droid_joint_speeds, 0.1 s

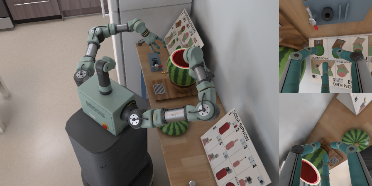R joints 142 58 -102 111 -120 132 34, 420 -338 1110, 32 -11 -94, -80 50 -33, 33, tips 0 -25 146, 21 12 146, -21 12 146. L joints 98 38 -88 84 -94 69 95, 637 107 949, 33 -55 -77, 43 81 -40, 48, tips 0 32 147, 28 -16 147, -28 -16 147. Torso joints 227. Base. Camera -599 -813 2286, 48 44 -76, 65 -76 -3

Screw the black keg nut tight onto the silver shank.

[0.00, 0.00, 0.00, 0.00, 0.00, 0.00, 0.00, 0.77, 0.000, 0.000, 0.000, 0.000, 0.000, 0.000, 0.000, 0.000, 0.000, 0.40, -0.50, -0.53, -0.51, -0.11, 0.92, -0.49, 0.66, 0.000, 0.000, 0.000, 0.000, 0.000, 0.000, 0.000, 0.000, 0.000, 0.000, 0.000, 0.000, 0.00]
